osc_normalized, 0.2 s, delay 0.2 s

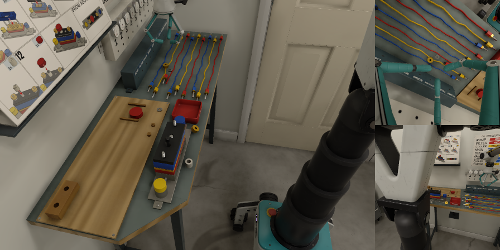R 613 -402 110, 0 0 -100, -1 100 0, 33, tips 0 -22 167, 19 11 167, -20 12 167. Base. Camera 317 540 663, 16 -68 -72, -98 -21 -3

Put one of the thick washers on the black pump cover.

[0.000, 0.002, -0.091, 0.009, 0.009, -0.009, 0.65, 0.000, 0.000, 0.000, 0.004, 0.006, 0.002, 0.004, -0.006, 0.001, 0.000, 0.000, 0.000]
